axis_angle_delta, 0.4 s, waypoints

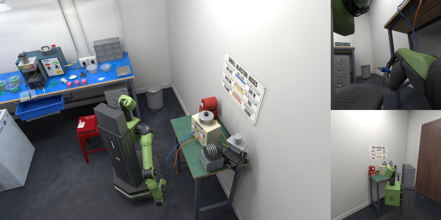R -41 -322 405, 53 73 -42, 74 -16 65, 1, tips 17 35 105, 19 57 108, 6 45 63, -10 43 56. Base. Camera -827 -1073 2131, 61 46 -65, 55 -83 -7

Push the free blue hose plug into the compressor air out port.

position: 0.0 0.0 1.6; rotation: 0.91 0.41 0.04 0.1; gripper: 0.0; thumb: 0.4 2.3 -1.5; index: 0.5 -2.2 -1.5; middle: 0.0 0.0 0.0; ring: 0.0 0.0 0.0
base: 0.0 0.0 0.0
